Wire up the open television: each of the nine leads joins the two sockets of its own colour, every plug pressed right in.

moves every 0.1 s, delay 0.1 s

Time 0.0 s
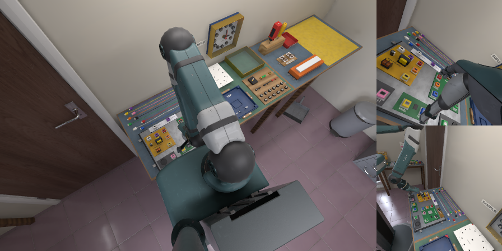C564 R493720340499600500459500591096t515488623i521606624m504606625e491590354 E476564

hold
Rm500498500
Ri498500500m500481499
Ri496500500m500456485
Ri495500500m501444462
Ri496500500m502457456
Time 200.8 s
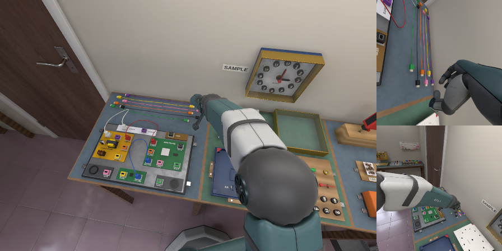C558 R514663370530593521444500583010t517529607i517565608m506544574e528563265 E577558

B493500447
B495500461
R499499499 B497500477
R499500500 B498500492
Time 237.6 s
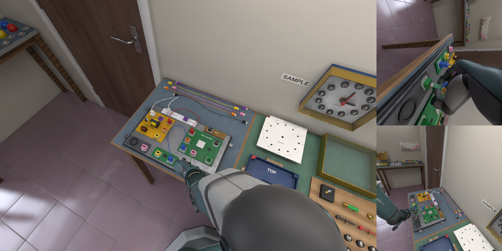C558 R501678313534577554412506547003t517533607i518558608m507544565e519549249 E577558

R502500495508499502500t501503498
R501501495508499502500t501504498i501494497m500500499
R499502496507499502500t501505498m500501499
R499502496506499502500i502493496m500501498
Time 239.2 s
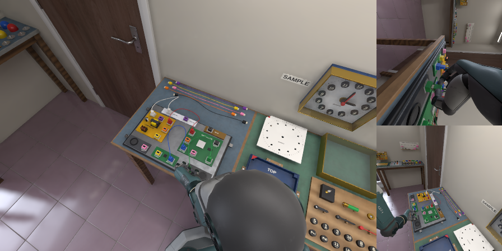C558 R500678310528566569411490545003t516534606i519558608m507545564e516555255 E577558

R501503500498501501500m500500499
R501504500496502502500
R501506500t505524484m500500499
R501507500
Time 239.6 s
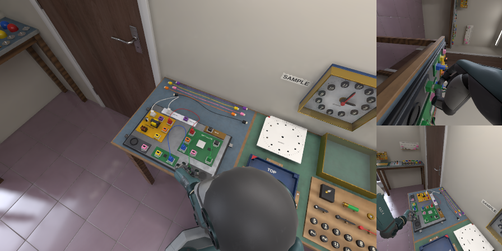C558 R500679311528565571411490544002t515534606i519559608m507545563e515556256 E577558

R501507499
R501508499
R501509500
hold
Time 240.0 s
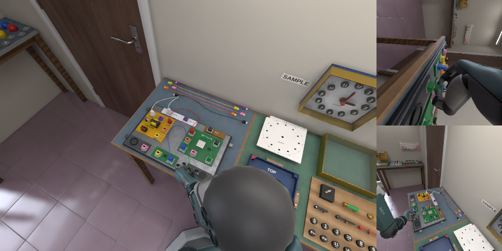C558 R500680310528566570411490544002t515535606i519559609m507545563e515557257 E577558

hold
hold
R500502500t504513493i503486492
R500500500t501500500i500499500
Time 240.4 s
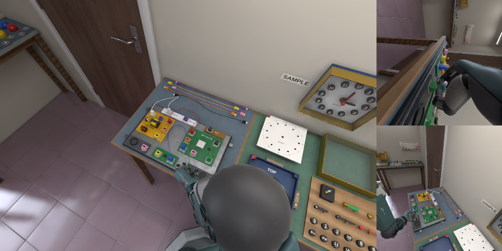C558 R500681311528565570411490545002t514535606i519559609m507545563e515558257 E577558

Rt500498500i500502500
Rt500495501i500504500
R500498500
R500494500t500497500
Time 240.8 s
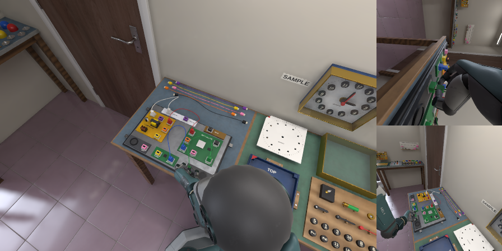C558 R500680310528566570411490544005t514533606i518560609m507545563e515558257 E577558

R500489500t502500499i500502499m500499505
R500487501i500501499m500500506
R501490501t503501500m500500506
R501494501t502505500i500495499m499499508
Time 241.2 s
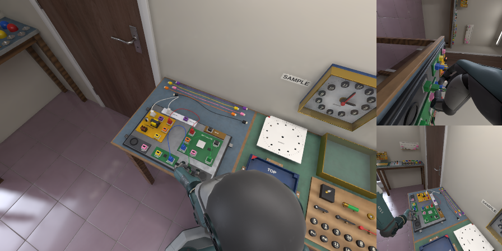C558 R500677311528566570411490544008t515530606i518563608m507544567e516554254 E577558

Ri500495500
Ri501495500
Ri500495500
Rt500501500i500495500m500501500
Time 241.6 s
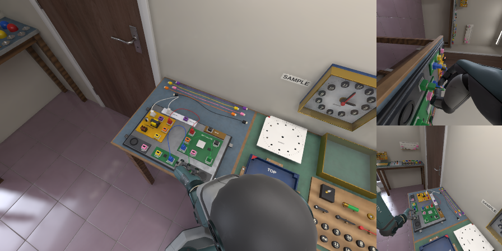C558 R500675311528566570411490545002t517534606i518559608m506543574e517553253 E577558

R500501500t500502500i500495500
R500502500t500502500i501495499
R500504500t500503500
R500506500t501503500i501495499
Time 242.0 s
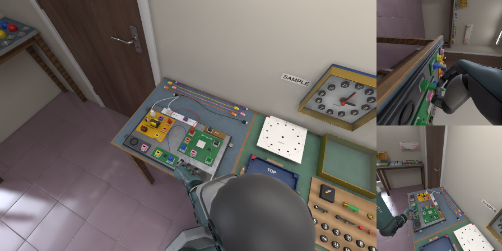C558 R500675311528566570411490545000t517536606i519554608m506543574e517553253 E577558

R501509500
R501512500t501503501
R502513500t500504500
R502514500t501499500i500496500
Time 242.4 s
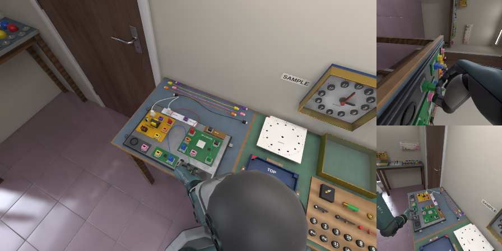C558 R500677312528565571411489545000t517539606i519552607m506544574e516555255 E577558

R502514500499500499500t501501499i500498500
Rt502508495i501492496m500500498
Rt503515492i503487493m500500497
Rt503516491i503485492m500500497
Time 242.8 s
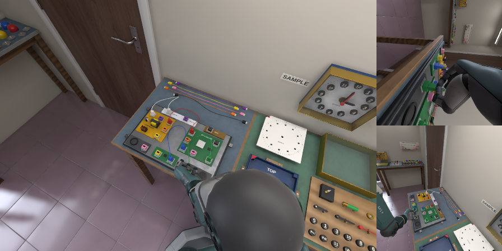C558 R500677312528565571411489545000t517539605i519552606m506544574e516555256 E577558

Rm500500498
R502511500t502509495i502491496
R501509500t501499499i500502500m500500502
R501506500t501491502i499510502m500500503
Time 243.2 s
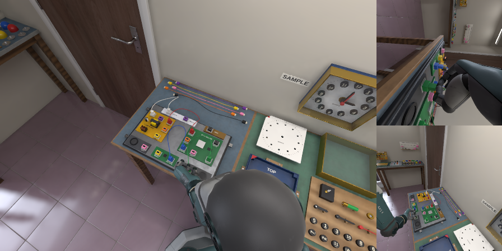C558 R500677312528565570411489545000t517541604i519552605m506544571e516555255 E577558

R500503500t501490504i498511503
R500499499t502490504i498512504m500500502
R500495498t502491503i499506502
R498488497500499500500t503493502i500501500
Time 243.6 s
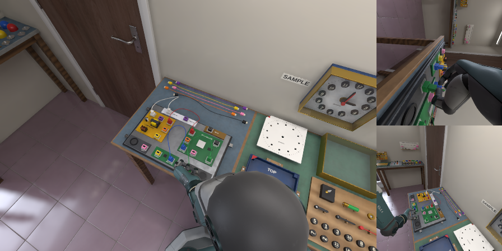C558 R500676311528566570411490544004t516534606i518562608m506544574e516554254 E577558

R498481497498500501500t501495501i500501500
R507477498491506504500t500499500
R520476500484514508500t499501499
R535479502478522512500
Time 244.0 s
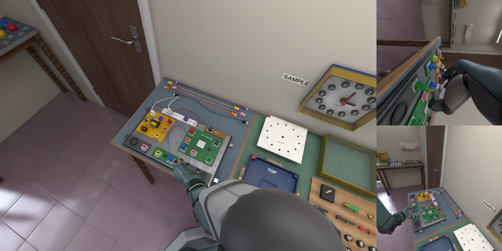C558 R500670310528570565412491547012t519527607i518565608m506544574e520546246 E577558

R544484503475528514500
R538489504480525511500
R527493505486518507500
R515497504493509504500
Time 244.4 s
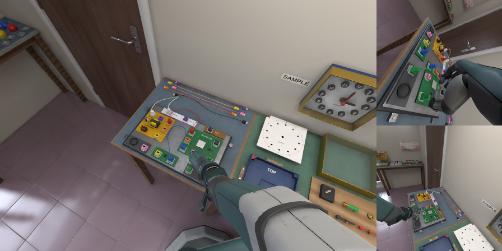C558 R515664310530591530435496576011t518529606i518565608m506544574e530537234 E577558

hold
R502500501500500500500
hold
R501501500500500500500 B500500500
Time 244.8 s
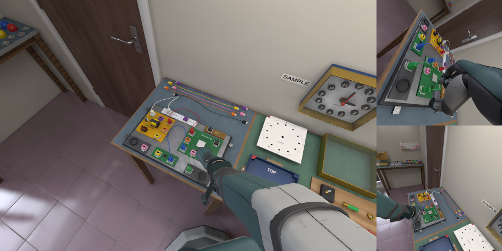C558 R519663310529593521442499581011t518529606i518565608m506544574e531537233 E577558

B498500495
R500500500 B493500487
B487500478
B481500472
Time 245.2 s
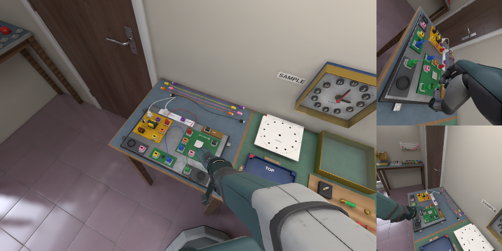C558 R519663310529593521442499581011t518529606i518565608m506544574e531537233 E577558

R500500500 B476500466
B471501458
B466501451
B463501445
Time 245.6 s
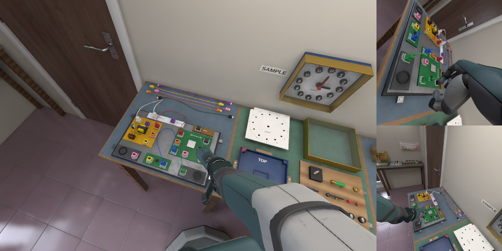C558 R519663310529593521442499581011t518529606i518565608m506544574e532537234 E577558

R500500499 B460501438
B457502431
R501500500 B455502426
B454502423
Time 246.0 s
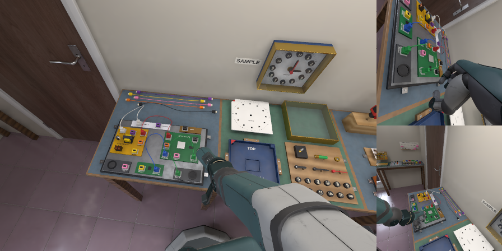C558 R519663310529593521442499582011t518529606i518565608m506544574e532537234 E577558

B453502421
B453503419
B453503419
R501500500 B455503422
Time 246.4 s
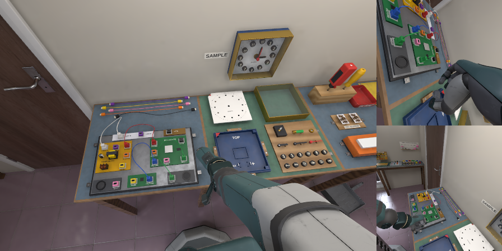C558 R519663310529593521442499582011t518529606i518565608m506544574e533537234 E577558

B457502425
B459502429
B462502434
B466502440
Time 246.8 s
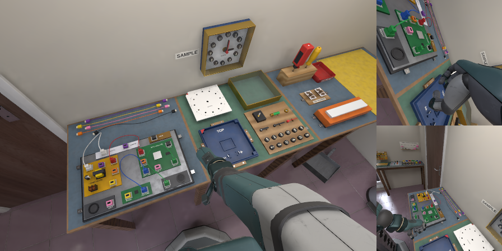C558 R519663310529593521442500582011t518529606i518565608m506544574e532537233 E577558

B470501448
R500500500 B475501457
B480501464
B486501473
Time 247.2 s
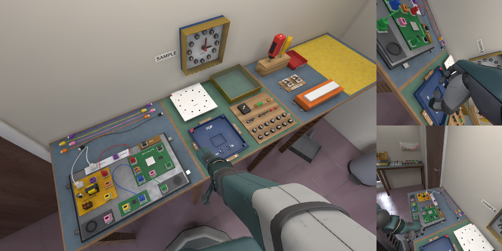C558 R519663310529593521442499582011t518529606i518565608m506544574e532537233 E577558

B491500483
R499500500 B495500493
B492500503
R500500500 B481500517
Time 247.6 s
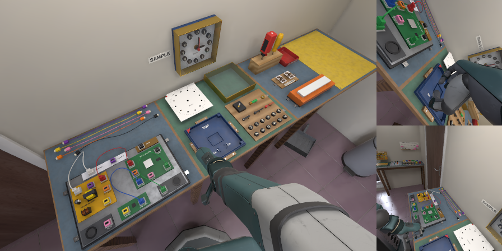C558 R519663310529593521442499581011t518529606i518565608m506544574e531537233 E577558

B466499534
R497500500 B453498550
R497500500 B445497559
B440496563
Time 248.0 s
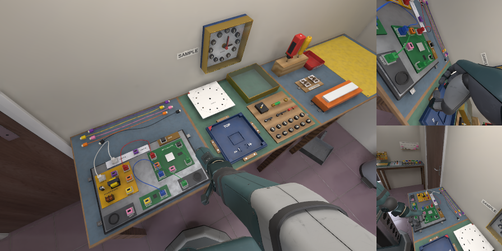C558 R519663310529593521442499581011t518529606i518565608m506544574e535537233 E577558

R500499499 B438496564
B440496561
B446497555
B455498545
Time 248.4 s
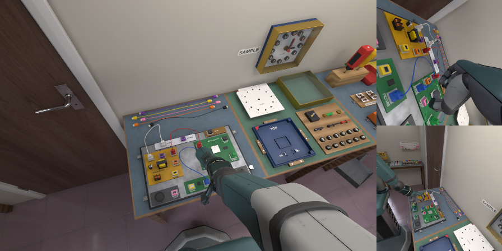C558 R519663310529593521442500581011t518529606i518565608m506544574e535537233 E577558

B467498533
R502500500 B481499520
hold
R503500500
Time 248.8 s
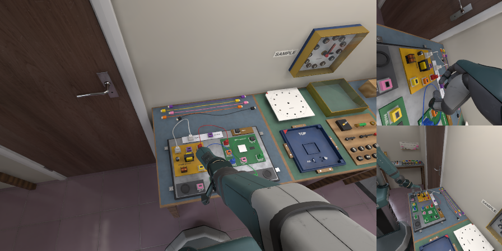C558 R519663310529593521442500581011t518529606i518565608m506544574e533537233 E577558

hold
hold
hold
hold
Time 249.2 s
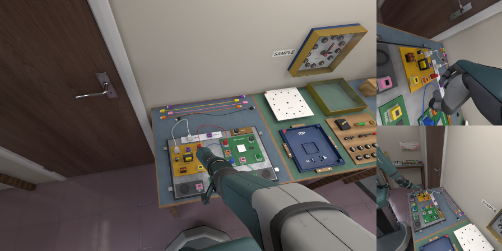C558 R519663310529593521442499581011t518529606i518565608m506544574e531537233 E577558

R506501507500502500500
R512502517500504500500
R523504530500506500500
R531505541500508500500
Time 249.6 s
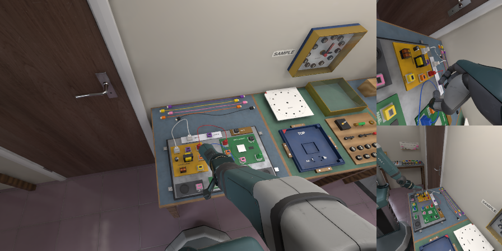C558 R522663315530593520445499584011t518529606i518565608m506544574e532538235 E577558

R537506549500509500500
R540506552500509500500
R541506552501508500500
R541506552501508500500
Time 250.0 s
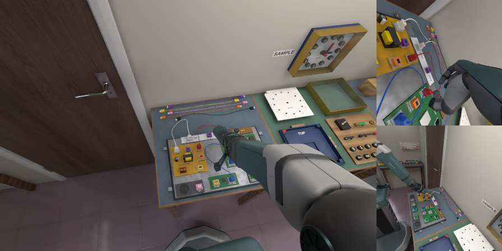C558 R538666336532594515457500590011t518529606i518565608m506544574e536545247 E577558

R541506552501507500500
R541506552501506499500
R541506552501506499500
R541506552501506500500
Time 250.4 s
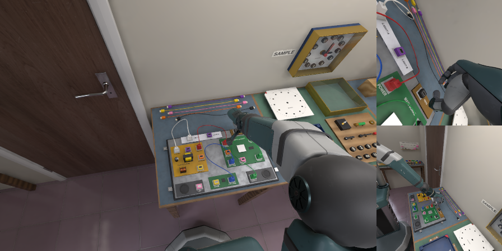C558 R554669358534593512466500594011t518529606i518565608m506544574e543556260 E577558

R541506552501506500500
R540506552501505500500
R539506550501504499500
R535506546501503499500
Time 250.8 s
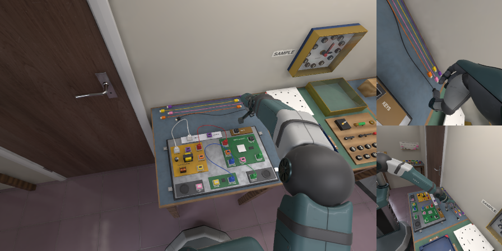C558 R571672380534594509474500597011t518529606i518565608m506544574e550574271 E577558

R527504535501503500500
R518502523501502500500
R509500512
R503500504
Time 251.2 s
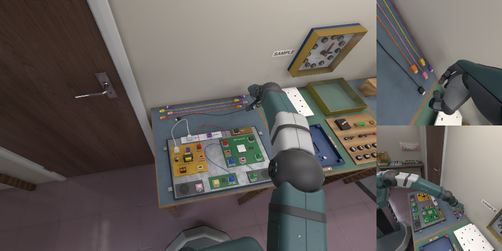C558 R581673392535593508477500597011t518529606i518565608m506544574e555594278 E577558

hold
hold
R503510500501501501500
R505521500500502501500
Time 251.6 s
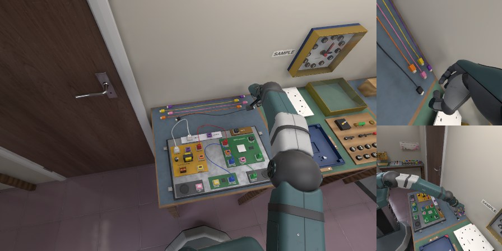C558 R582674393535593509477499597011t518529606i518565608m506544574e555596279 E577558

R506530500500502501500
R505532500500502501500
R502527499
R499518499
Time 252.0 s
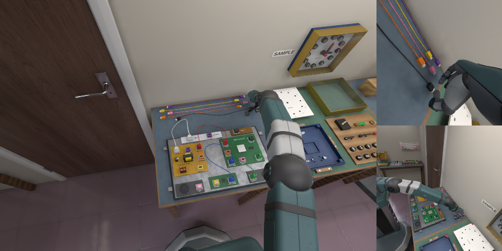C558 R584686393533594507480499598011t518529606i518565608m506544574e557605280 E577558

R495510499501499500500
R493505499
R494504499
R497503499
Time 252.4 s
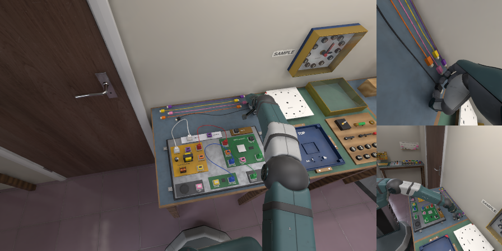C558 R582690393533594508480499598011t518529606i518565608m506544574e556608280 E577558

R499503499
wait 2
Rt500505500i500495500
hold
R500503499
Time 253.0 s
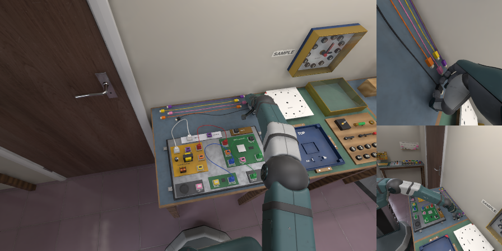C558 R582690393533594509480498598006t518532606i518563608m506544574e556608281 E577558

Ri501495500
hold
Rt500498500i500495500
Rt501506496i501493496m500500499
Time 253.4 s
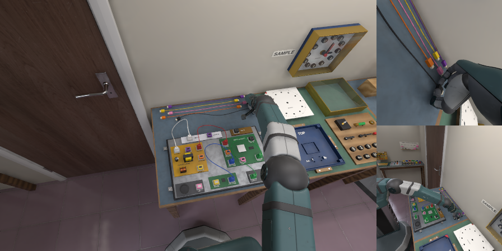C558 R582690393533594509480498598004t518533606i518560608m506544574e556608281 E577558

Rt502516491i503485491m500500497
Rt503524485i504480485
Rt503523486i505480486m500500497
Rt503524485i505478485m500500497
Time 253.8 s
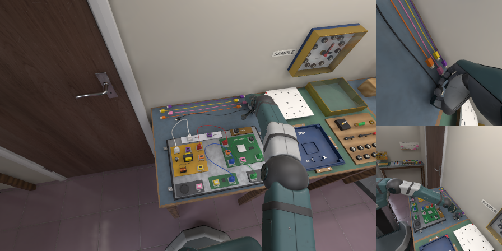C558 R582690393533594509480498598002t518534606i519559607m506544572e556608281 E577558

Rm500500497
Rt503524484m500500497
hold
R501502499m500500497
R500501499
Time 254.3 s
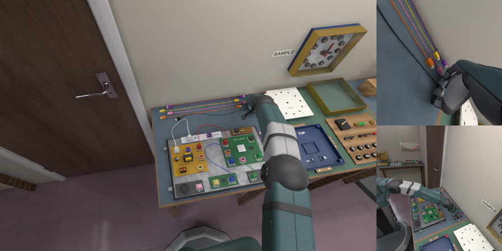C558 R581690393533594509480498598002t518534606i518559608m506544568e556608281 E577558

R500495499
R500487499i505477484m500500497
R503476500501503502500t503522485i505478485
R507467500502508506500t502519488i504482488m500500497
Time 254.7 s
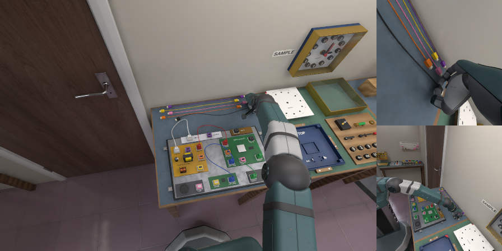C558 R581688393533594508480498598002t518534607i518559608m506544565e556605280 E577558

R515463502504515511500t501515491i503485491m500501497
R524464503507523516500t500511493i502489493m500501498
R527471504508526519500m500501499
R522482502508524518500
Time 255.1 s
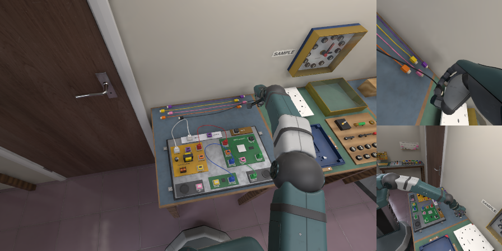C558 R587674393520598509502491600003t518534607i518559608m506545561e559597278 E577558

R512490497508522517500
R499494489509521519500
R488496482511523522500
R481497476513527527500
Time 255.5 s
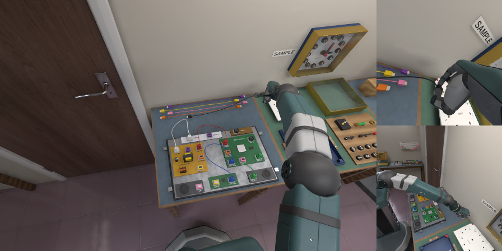C558 R591668392497598518538485591003t518534606i518559608m506545561e561591276 E577558

R479498473513528530500
R478499472513527531500
R481500476512523527500t501511494m500500501
R485501482508517521500t502514493i503487492
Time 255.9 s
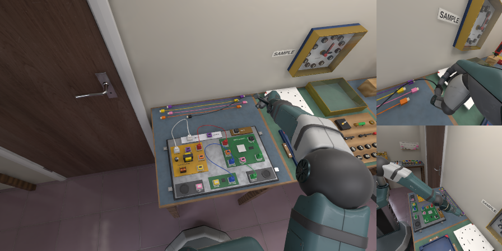C558 R582667383470585543575493566003t518534606i518559608m506545561e558574270 E577558

R491501490504510513500
R496500496502504506500t501511494i502489493
R499500499
hold
